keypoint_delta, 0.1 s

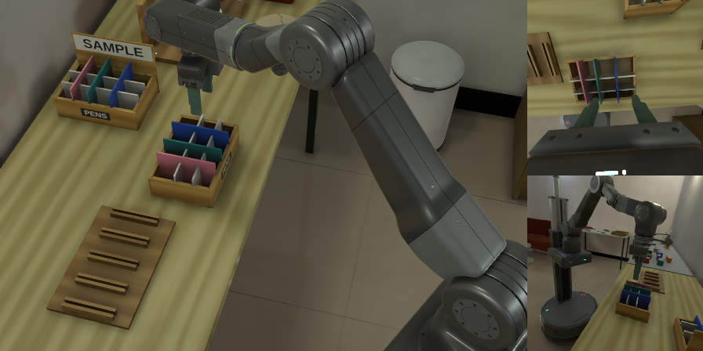R -119 941 1047, 0 100 0, 26 0 97, 60. Base. Camera 1119, 0 75 67, 100 -1 0

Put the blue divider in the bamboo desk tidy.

done
